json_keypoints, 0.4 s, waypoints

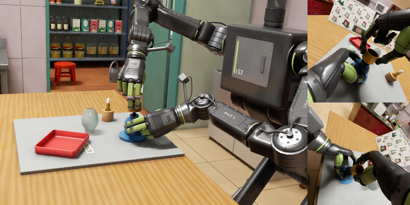R 479 -95 121, 0 0 -100, 65 76 0, 34, tips 12 22 124, 25 70 125, 7 73 126, -10 43 56, -22 42 51. L 477 -88 54, 30 -82 -50, -94 -34 0, 52, tips 16 -13 124, 24 -81 125, 6 -79 125, -10 -43 56, -22 -42 51. Base. Camera 1033 852 459, -52 -80 -29, -85 53 7
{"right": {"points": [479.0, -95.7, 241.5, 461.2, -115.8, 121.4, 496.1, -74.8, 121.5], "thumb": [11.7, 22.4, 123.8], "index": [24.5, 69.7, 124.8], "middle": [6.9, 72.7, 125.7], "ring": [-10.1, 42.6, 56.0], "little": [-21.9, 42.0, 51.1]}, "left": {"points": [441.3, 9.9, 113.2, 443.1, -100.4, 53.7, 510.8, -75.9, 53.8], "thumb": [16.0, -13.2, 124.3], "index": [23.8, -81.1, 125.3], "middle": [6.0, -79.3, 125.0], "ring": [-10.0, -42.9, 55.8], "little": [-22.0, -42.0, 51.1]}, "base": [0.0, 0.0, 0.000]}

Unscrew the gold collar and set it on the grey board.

{"right": {"points": [479.3, -95.5, 245.5, 465.7, -110.5, 125.5, 491.6, -80.1, 125.4], "thumb": [17.8, 57.4, 110.8], "index": [21.7, 52.6, 119.3], "middle": [5.2, 53.4, 118.3], "ring": [-10.7, 42.1, 56.5], "little": [-21.3, 41.7, 51.4]}, "left": {"points": [441.4, 9.7, 113.6, 450.1, -97.7, 53.6, 504.0, -78.2, 53.8], "thumb": [19.0, -51.3, 113.3], "index": [22.6, -62.7, 122.6], "middle": [4.9, -62.4, 121.3], "ring": [-10.1, -42.7, 55.8], "little": [-21.6, -42.0, 51.3]}, "base": [-0.6, 0.1, 0.000]}
